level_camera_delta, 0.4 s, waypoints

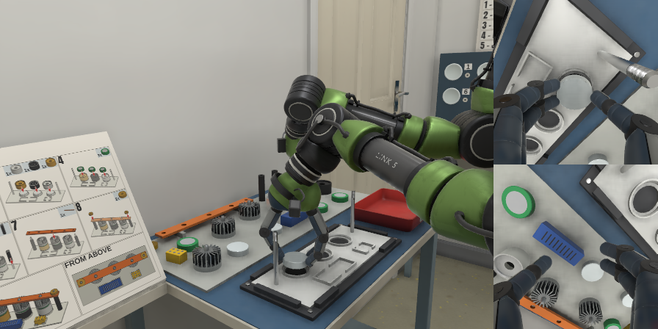R 110 296 899, 1 100 1, 11 1 -99, 60, tips 0 -39 145, 12 38 146, -12 38 146. L 75 335 670, 0 100 0, -98 0 20, 37, tips 0 27 145, 12 -27 146, -12 -27 147. Base. Camera 375, -1 24 97, 100 4 0

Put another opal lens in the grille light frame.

R435536467499499501501t500500500i500500500m500500500 L500500500500500499485t500490498i500507498m500507499 B500500500
